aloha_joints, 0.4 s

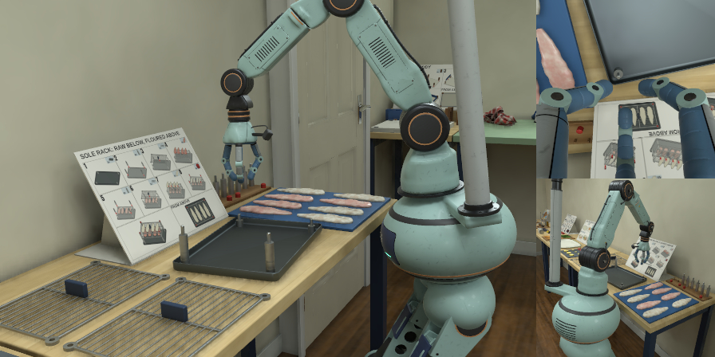R joints 11 18 107 6 49 -42, 447 -73 152, 0 6 -100, 89 46 3, 34, tips 0 -25 146, 22 12 147, -21 12 146. Torso joints 286. Base. Camera 358 1439 495, 1 -97 -23, -100 0 -4
[0.193, 0.319, 1.859, 0.112, 0.852, -0.741, 0.24, 0.000, -0.025, 0.146, 0.022, 0.012, 0.147, -0.021, 0.012, 0.146, 0.286, 0.000, 0.000, 0.000]

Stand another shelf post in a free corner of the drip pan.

[0.380, 0.467, 1.624, 0.091, 0.947, -0.728, 0.24, 0.000, -0.025, 0.146, 0.022, 0.013, 0.147, -0.022, 0.013, 0.146, 0.286, 0.000, 0.000, 0.000]
